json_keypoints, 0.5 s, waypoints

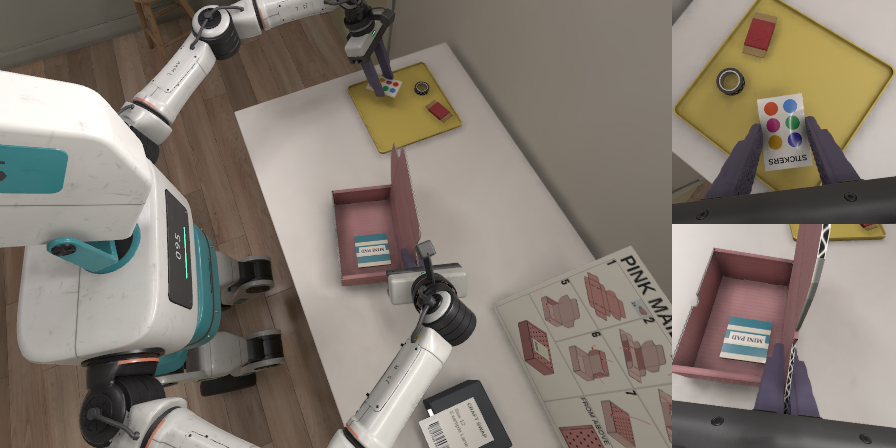R 567 -60 108, 6 61 -79, 99 -10 0, 2. L 646 436 64, 32 -24 -91, -61 -80 0, 52. Base. Camera 401 -265 863, 4 38 -93, 98 -20 -4
{"right": {"points": [560.2, -133.4, 202.9, 556.2, -58.8, 108.3, 578.6, -61.1, 108.2]}, "left": {"points": [606.7, 464.7, 173.5, 623.8, 407.0, 63.6, 667.4, 464.2, 63.9]}, "base": [0.0, 0.0, 0.000]}

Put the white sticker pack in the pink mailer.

{"right": {"points": [560.3, -133.6, 202.9, 557.6, -59.1, 108.4, 577.5, -61.1, 108.4]}, "left": {"points": [550.5, 383.4, 190.7, 573.5, 327.7, 80.9, 610.6, 388.5, 80.9]}}
